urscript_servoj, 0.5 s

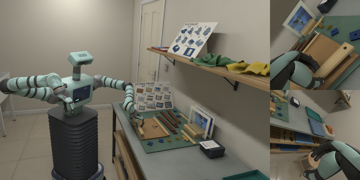R joints 65 120 -31 123 128 -79 57, 408 -358 1153, 0 0 -100, 100 3 0, 33, tips 13 17 105, 20 62 105, 6 62 105. L joints 95 33 -86 74 99 -113 149, 613 123 905, -4 2 -100, -64 -77 1, 19, tips 12 -23 105, 20 -54 105, 6 -55 105. Torso joints 218. Base. Camera 1226 -963 1635, -50 80 -33, 84 54 5
servoj([1.1304, 2.0881, -0.5373, 2.1500, 2.2329, -1.3831, 0.9937]) # right
rq_move(151) # right
set_thumb([0.013, 0.017, 0.105]) # right
set_index([0.020, 0.062, 0.105]) # right
set_middle([0.006, 0.062, 0.105]) # right
servoj([1.6625, 0.5797, -1.5092, 1.2842, 1.7239, -1.9772, 2.6047]) # left
rq_move(195) # left
set_thumb([0.012, -0.023, 0.105]) # left
set_index([0.020, -0.054, 0.105]) # left
set_middle([0.006, -0.055, 0.105]) # left
set_torso([0.218])
set_base([0.000, 0.000, 0.0000])

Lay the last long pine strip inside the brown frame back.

servoj([1.1298, 2.0858, -0.5358, 2.1493, 2.2322, -1.3853, 0.9956]) # right
rq_move(152) # right
set_thumb([0.013, 0.017, 0.104]) # right
set_middle([0.006, 0.061, 0.105]) # right
servoj([1.6597, 0.5787, -1.5096, 1.2816, 1.7197, -1.9738, 2.6021]) # left
rq_move(242) # left
set_thumb([0.014, -0.038, 0.101]) # left
set_index([0.019, -0.046, 0.103]) # left
set_middle([0.005, -0.049, 0.102]) # left
